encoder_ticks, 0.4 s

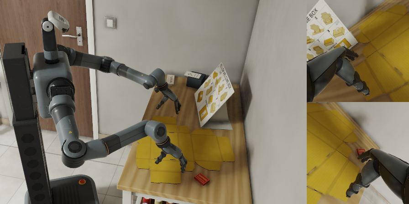R joints -4 72 -2 113 52 -69 44, 512 -467 867, -13 5 -99, 93 -33 -14, 96, tips 17 -13 122, 29 106 123, 6 107 125, -18 107 121. L joints 66 24 -61 77 49 -72 45, 661 -42 876, -14 4 -99, -93 33 15, 96, tips 17 13 122, 29 -106 123, 6 -107 124, -18 -107 121. Torso joints 602. Base. Camera 45 -1441 1870, 30 80 -53, 95 -32 6
2001,2872,2024,3329,2637,1259,2548,96,17,-13,122,29,106,123,6,107,125,-18,107,121,2799,2317,1353,2926,2606,1234,2555,96,17,13,122,29,-106,123,6,-107,124,-18,-107,121,602,0,0,2048

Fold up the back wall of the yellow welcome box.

2079,2818,1918,3237,2583,1306,2534,96,17,-13,122,29,106,124,6,107,125,-18,107,121,2796,2249,1324,2783,2590,1319,2521,96,17,13,122,29,-106,123,6,-107,124,-18,-107,121,602,0,0,2048
